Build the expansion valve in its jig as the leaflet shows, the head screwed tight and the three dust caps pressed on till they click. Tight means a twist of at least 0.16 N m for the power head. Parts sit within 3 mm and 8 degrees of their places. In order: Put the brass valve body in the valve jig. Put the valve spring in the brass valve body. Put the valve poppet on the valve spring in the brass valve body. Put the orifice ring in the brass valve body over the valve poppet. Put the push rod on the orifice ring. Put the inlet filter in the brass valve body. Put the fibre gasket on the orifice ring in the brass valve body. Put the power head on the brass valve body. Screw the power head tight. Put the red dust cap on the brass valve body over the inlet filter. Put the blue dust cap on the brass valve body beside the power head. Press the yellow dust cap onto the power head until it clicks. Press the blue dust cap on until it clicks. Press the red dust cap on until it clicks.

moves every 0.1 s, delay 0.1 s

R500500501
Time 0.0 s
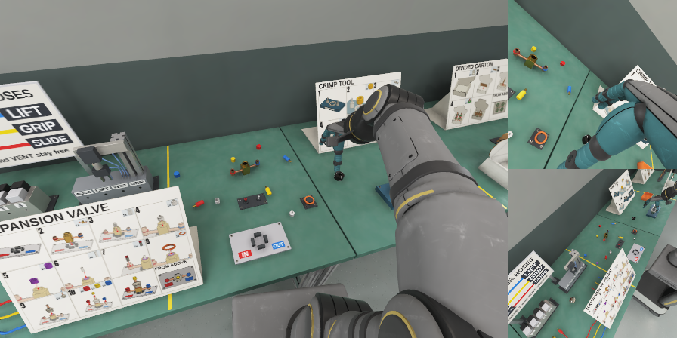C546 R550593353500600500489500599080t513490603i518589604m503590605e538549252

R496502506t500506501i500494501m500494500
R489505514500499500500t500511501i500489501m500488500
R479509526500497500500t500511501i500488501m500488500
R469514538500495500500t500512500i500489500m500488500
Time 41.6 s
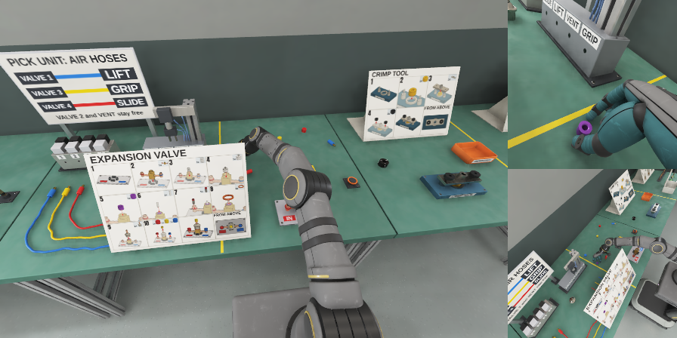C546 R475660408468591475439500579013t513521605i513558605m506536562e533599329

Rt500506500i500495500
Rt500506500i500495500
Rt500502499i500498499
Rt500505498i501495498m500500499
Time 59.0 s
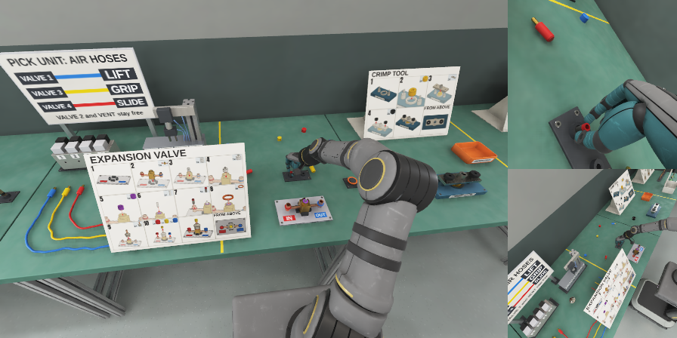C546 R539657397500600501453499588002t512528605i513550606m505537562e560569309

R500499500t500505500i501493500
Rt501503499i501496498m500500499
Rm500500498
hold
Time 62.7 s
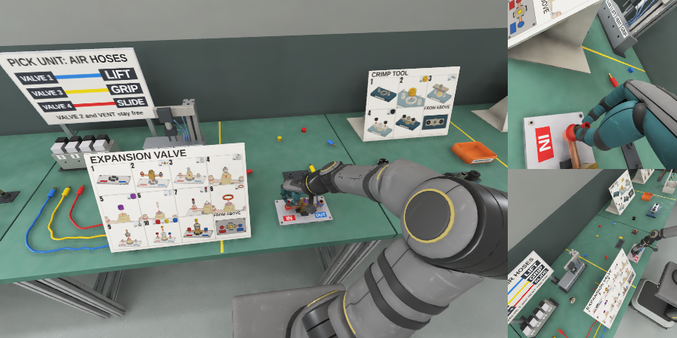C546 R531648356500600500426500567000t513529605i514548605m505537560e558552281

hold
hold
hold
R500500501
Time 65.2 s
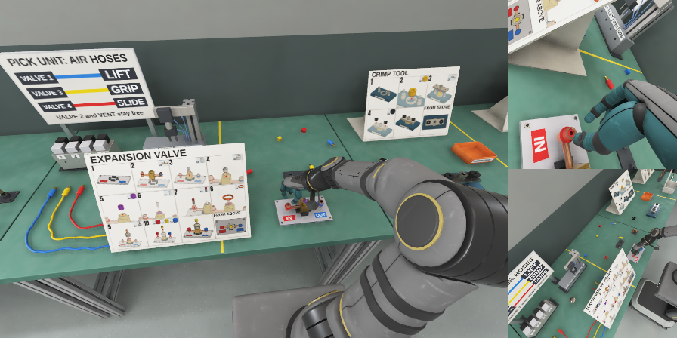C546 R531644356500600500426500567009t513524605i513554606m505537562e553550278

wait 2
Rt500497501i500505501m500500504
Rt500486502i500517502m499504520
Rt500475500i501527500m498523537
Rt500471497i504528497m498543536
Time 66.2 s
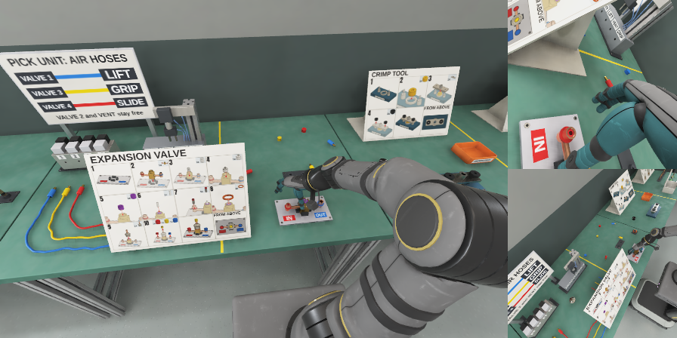C546 R531644356500600500426500567080t512490604i518589604m503585606e553550278

hold
hold
R510501505500503500500t500506501i500495501m500498500
R522501511500506500500t500512501i500489501m500492500
R539501519500513500500t500515501i500486501m500488500
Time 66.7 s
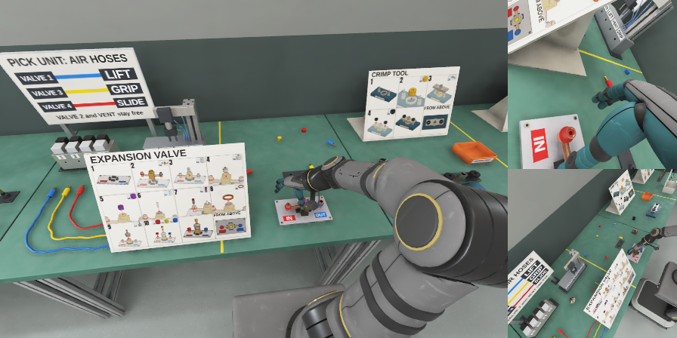C546 R532644357500600500427500568080t512493604i518586605m504588605e554550279

R552502525500518500500t500512500i500488500m500488500
R561502529500522500500t500506500i500490500m500488500
R566502530500524500500t500506500i500496500m500495500
R568502531500526500500t500504500i500497500m500495500
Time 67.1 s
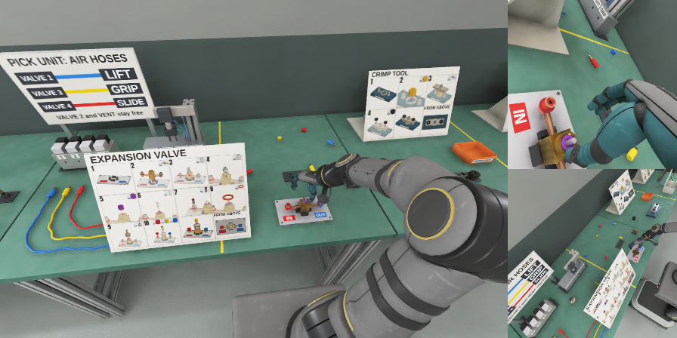C546 R545644363500600500438500578054t513506605i518572605m504575605e559552281

R568502531500526500500m499500500
R568502532500526500500t500502500i500498500m500499500
R568503532501526499500t501500500i500499500
R568505532501526499500t500502500i500498500m500498500
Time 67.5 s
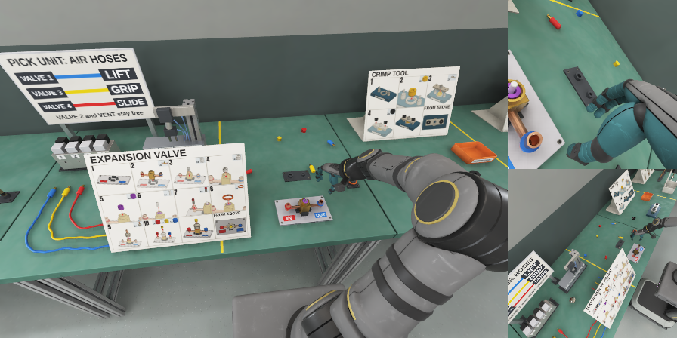C546 R568645374499600500464500593047t513510605i518568605m503571605e566557287

R567507531500526499500t500499500i500501500m500497500
R566512530500525499500t500499500i500501500
R561516529500524499500t500499500i500501500
R548520523501518499500
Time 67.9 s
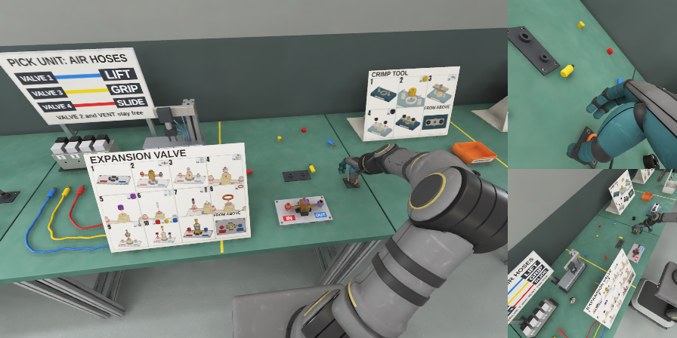C546 R589647383499600500490500600046t513510605i518569605m504569605e570563295

R533522516501512499500
R518517509
hold
hold
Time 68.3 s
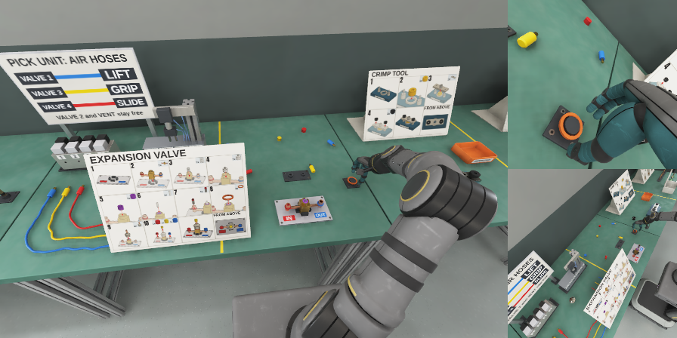C546 R599653388500600500504500600046t513510605i518569605m504569605e573568300

R500501500500500500500
hold
hold
R493503502
R488507504
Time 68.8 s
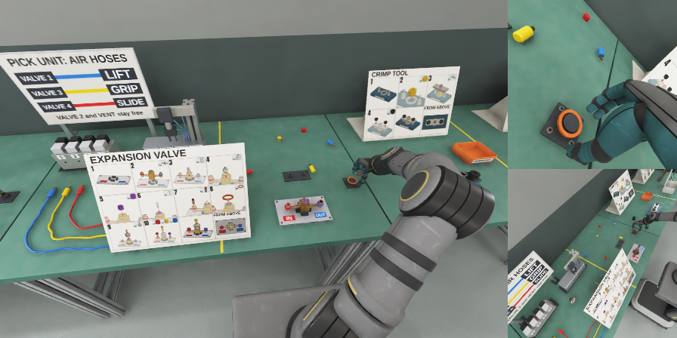C546 R599654388500600500504500600046t513510605i518569605m504569605e573568300

R487512504
R491515503
R496512501
R499508501
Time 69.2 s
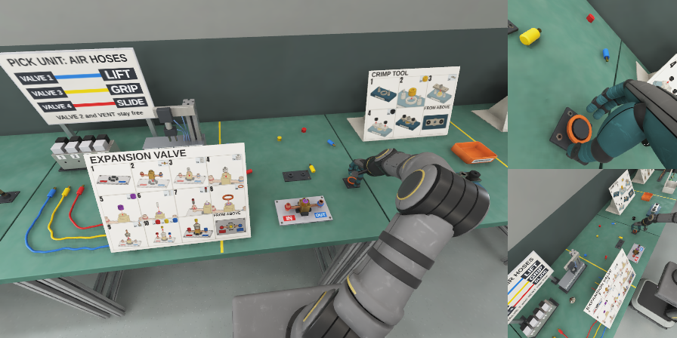C546 R596658389500600500504500600046t513510605i518569605m504569605e573570302

hold
Rt500503500i500497500m500497500
Rt500505500i500495500m500495500
Ri500495500m500495500
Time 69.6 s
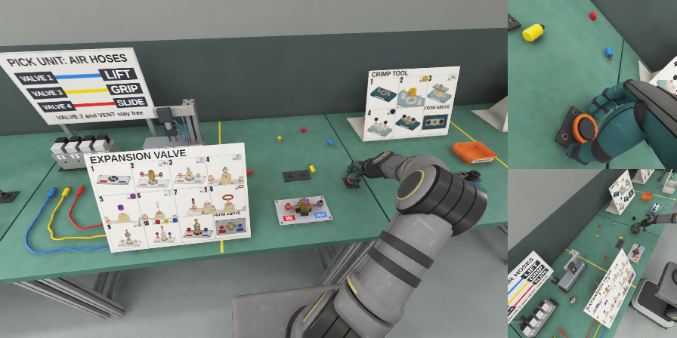C546 R596659389500600500504500600043t513511605i518567605m504567605e573570302

Rt500505500i500495500m500495500
Rt500504500i500495500m500495500
Rt500504500i500494500m500495500
Rt500504500i500494500m500495500
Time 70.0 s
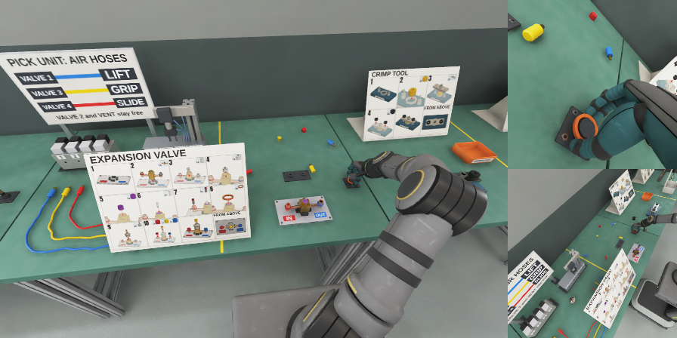C546 R596659389500600500504500600033t513516605i518562606m504562605e573570302

Rt500501500i500499500m500499500
Rt500506499i500497499m500499499
Rt500507499
Rt500508499i500496499m500497499
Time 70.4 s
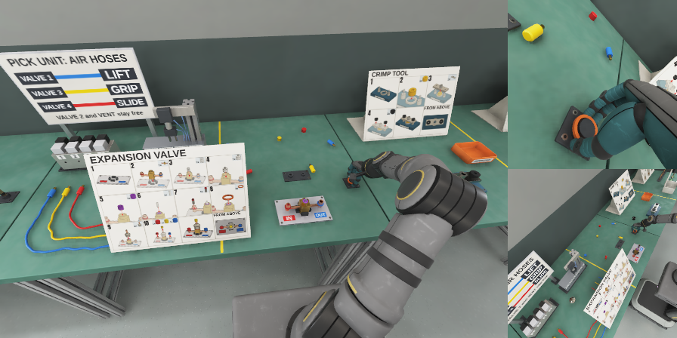C546 R596659389500600500504500600030t513516605i518559605m504560605e573570302

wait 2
R500493500
R500486500
R497477498499497500500
R491470495499494500500
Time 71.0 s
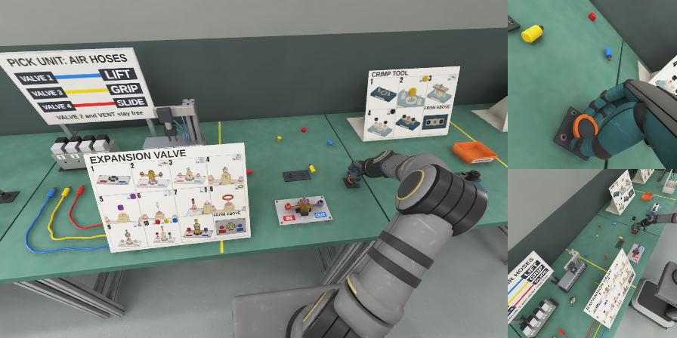C546 R596657389500600500504500600030t513517605i518559605m503560605e572569301

R478465487500488500500
R465463479500483500500
R452467471500479500500
R444473466500477500500
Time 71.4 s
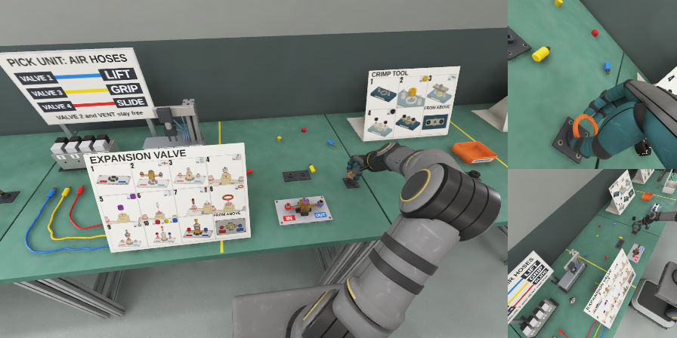C546 R589647385500600500492500600030t513517605i518559605m503560605e569562294

R439480463499475500500
R437486462499475500500
R436491461499475501500
R436496461499475501500
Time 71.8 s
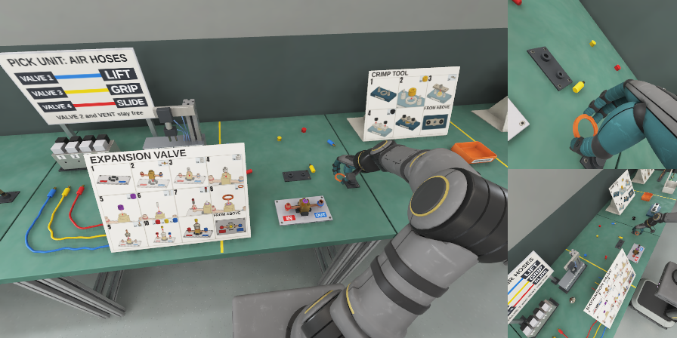C546 R571640374500600500467500594030t513517605i518559605m503560605e562554284

R437500461499476501500
R439504463499477501500
R449508469499482501500
R462510476
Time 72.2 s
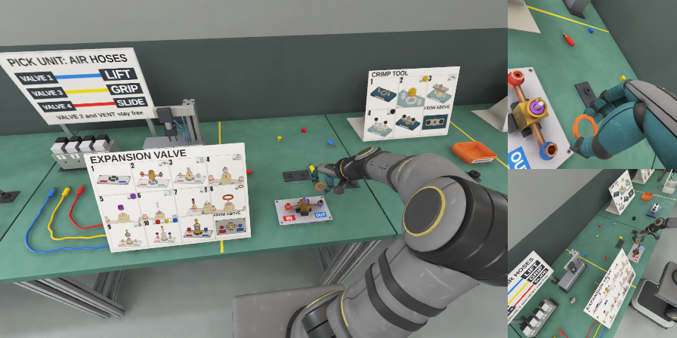C546 R552640363500600500445500583030t513517605i518559605m503560605e554550278

R477509485500494500500
hold
R496502497500499500500
hold
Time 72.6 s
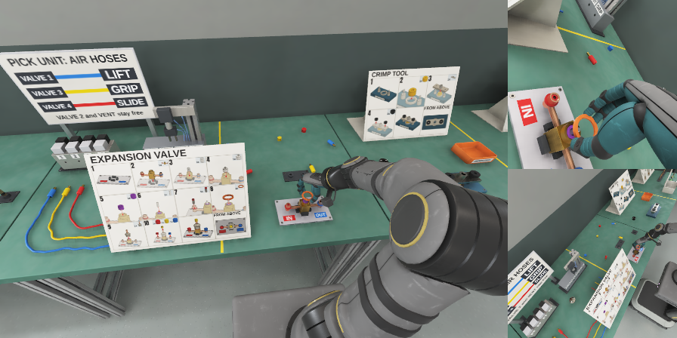C546 R545642358500600500439500579030t513517605i518559605m503560605e551549277

hold
hold
R500502500
R499505500
R499511500
